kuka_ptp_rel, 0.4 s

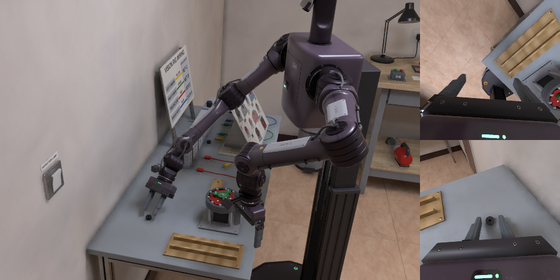R joints 45 11 -77 39 -18 4 -135, 633 4 36, 47 56 -68, 77 -64 0, 38. L joints 90 76 -122 120 -62 -15 -29, 328 321 171, -1 -1 -100, 36 -93 0, 109. Torso joints 879. Base. Camera 608 1370 1069, -13 -87 -47, -99 13 3

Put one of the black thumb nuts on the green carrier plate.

R: PTP_REL {A1 0.58, A2 -7.14, A3 -1.10, A4 -13.01, A5 1.88, A6 6.26, A7 -1.16}
L: PTP_REL {A1 0.01, A2 -0.08, A3 0.02, A4 0.18, A5 -0.09, A6 -0.13, A7 0.26}
